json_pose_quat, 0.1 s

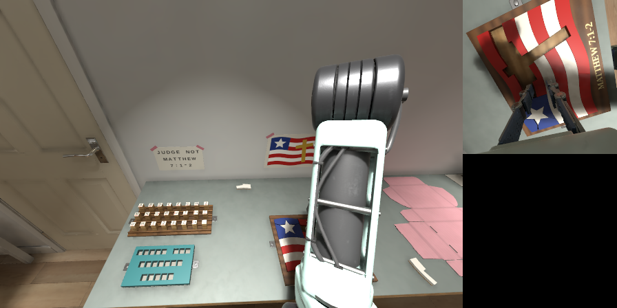R 354 -180 840, 0 0 -100, -100 8 0, 35. Base. Camera 7 135 1491, 80 0 -60, 0 -100 0
{"arm": {"position": [0.354, -0.180, 0.840], "rotation": [0.000, 0.678, -0.735, 0.000], "gripper": 0.035}, "base": [0.000, 0.000, 0.000]}

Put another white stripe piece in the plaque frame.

{"arm": {"gripper": 0.030}}
